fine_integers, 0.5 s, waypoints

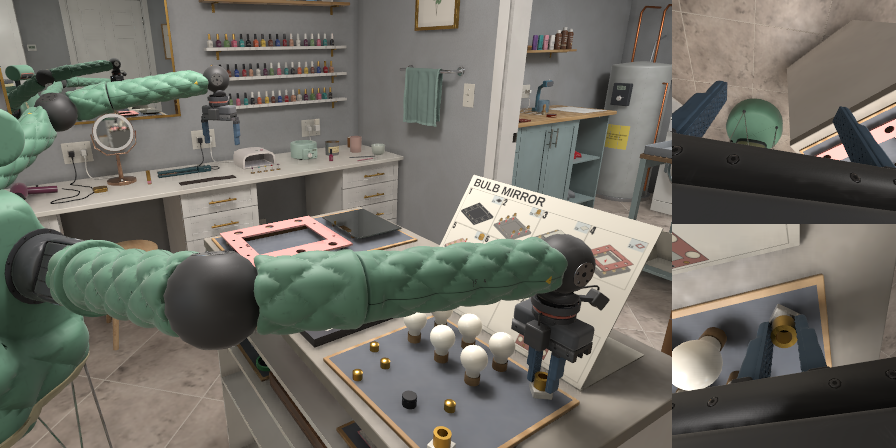R 160 -1125 37, 0 0 -100, -62 -78 0, 24. L 884 -82 249, 0 0 -100, 0 -100 0, 110. Base. Camera -561 -1033 552, 88 32 -35, 34 -94 -2
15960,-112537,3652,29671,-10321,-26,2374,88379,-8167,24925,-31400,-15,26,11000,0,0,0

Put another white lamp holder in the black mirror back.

16227,-112037,7705,29755,-10088,-3,1487,88355,-8224,24944,-31407,-14,11,11000,33,87,9
